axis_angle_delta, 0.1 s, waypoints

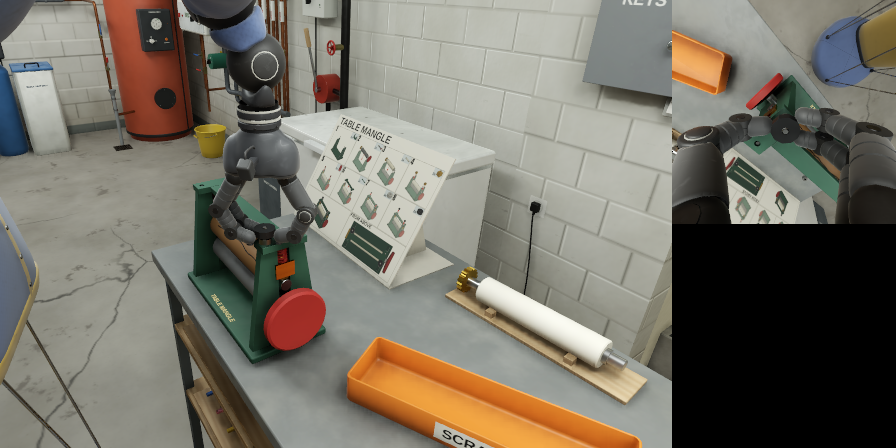R 555 -90 222, 0 0 -100, -87 49 0, 24, tips 0 -25 160, 15 22 161, -15 22 161. Camera 447 -744 581, 29 84 -45, 95 -31 2

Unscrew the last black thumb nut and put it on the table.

position: 0.0 0.0 0.0; rotation: -0.20 0.09 0.98 0.5; gripper: 1.1; thumb: 0.0 -0.1 -0.3; index: 0.0 -0.3 -0.2; middle: 0.0 -0.2 -0.2
